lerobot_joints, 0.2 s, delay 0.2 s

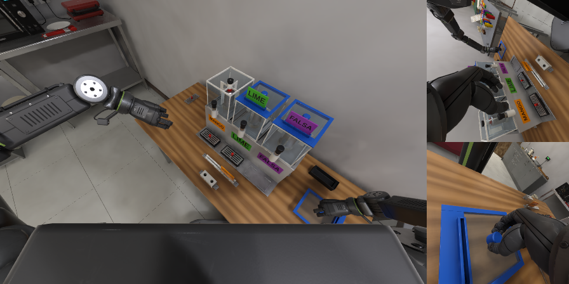R joints 30 80 -98 73 159 -48 -151, 202 -478 51, 0 0 -100, 2 100 0, 19, tips 13 21 105, 20 52 105, 5 54 105, -8 34 49, -18 34 45. L joints 66 69 -69 115 115 -56 -99, 458 176 372, 50 -28 -82, 51 86 3, 30, tips 12 -18 105, 20 -60 105, 5 -60 105, -8 -34 55, -18 -33 50. Torso joints 831. Base. Head 0 57. Camera 122 -1 762, 54 0 -84, 0 -100 0
{"right_j1.pos": 29.5, "right_j2.pos": 80.3, "right_j3.pos": -98.3, "right_j4.pos": 73.0, "right_j5.pos": 159.3, "right_j6.pos": -48.1, "right_j7.pos": -150.7, "right_grip.pos": 24, "right_thumb_x.pos": 12.5, "right_thumb_y.pos": 20.8, "right_thumb_z.pos": 104.5, "right_index_x.pos": 19.7, "right_index_y.pos": 51.7, "right_index_z.pos": 105.2, "right_middle_x.pos": 5.1, "right_middle_y.pos": 53.8, "right_middle_z.pos": 105.2, "right_ring_x.pos": -8.4, "right_ring_y.pos": 34.2, "right_ring_z.pos": 49.2, "right_little_x.pos": -18.0, "right_little_y.pos": 33.7, "right_little_z.pos": 44.6, "left_j1.pos": 66.3, "left_j2.pos": 68.9, "left_j3.pos": -69.4, "left_j4.pos": 115.2, "left_j5.pos": 115.3, "left_j6.pos": -56.0, "left_j7.pos": -98.8, "left_grip.pos": 37, "left_thumb_x.pos": 12.4, "left_thumb_y.pos": -17.9, "left_thumb_z.pos": 104.8, "left_index_x.pos": 19.8, "left_index_y.pos": -60.3, "left_index_z.pos": 105.0, "left_middle_x.pos": 5.0, "left_middle_y.pos": -60.4, "left_middle_z.pos": 105.2, "left_ring_x.pos": -8.4, "left_ring_y.pos": -34.3, "left_ring_z.pos": 55.1, "left_little_x.pos": -17.8, "left_little_y.pos": -32.6, "left_little_z.pos": 50.0, "t1.pos": 831.4, "forward.pos": 0.0, "left.pos": 0.0, "turn_left.pos": 0.0, "pan.pos": 0.1, "tilt.pos": 57.2}

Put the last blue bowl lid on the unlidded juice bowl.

{"right_j1.pos": 35.2, "right_j2.pos": 91.6, "right_j3.pos": -92.9, "right_j4.pos": 82.3, "right_j5.pos": 155.3, "right_j6.pos": -50.9, "right_j7.pos": -136.1, "right_grip.pos": 5, "right_thumb_x.pos": 13.6, "right_thumb_y.pos": 35.0, "right_thumb_z.pos": 100.4, "right_index_x.pos": 18.7, "right_index_y.pos": 44.6, "right_index_z.pos": 103.2, "right_middle_x.pos": 5.1, "right_middle_y.pos": 46.9, "right_middle_z.pos": 102.3, "right_ring_x.pos": -8.3, "right_ring_y.pos": 35.8, "right_ring_z.pos": 47.0, "right_little_x.pos": -17.9, "right_little_y.pos": 34.7, "right_little_z.pos": 43.1, "left_j1.pos": 66.3, "left_j2.pos": 68.9, "left_j3.pos": -69.4, "left_j4.pos": 115.1, "left_j5.pos": 115.3, "left_j6.pos": -56.0, "left_j7.pos": -98.9, "left_grip.pos": 38, "left_thumb_x.pos": 12.6, "left_thumb_y.pos": -18.0, "left_thumb_z.pos": 104.9, "left_index_x.pos": 19.8, "left_index_y.pos": -60.4, "left_index_z.pos": 105.0, "left_middle_x.pos": 5.0, "left_middle_y.pos": -60.3, "left_middle_z.pos": 105.2, "left_ring_x.pos": -8.4, "left_ring_y.pos": -34.4, "left_ring_z.pos": 54.6, "left_little_x.pos": -17.6, "left_little_y.pos": -32.7, "left_little_z.pos": 50.1, "t1.pos": 831.5, "forward.pos": 0.0, "left.pos": 0.0, "turn_left.pos": 0.0, "pan.pos": 0.1, "tilt.pos": 57.2}
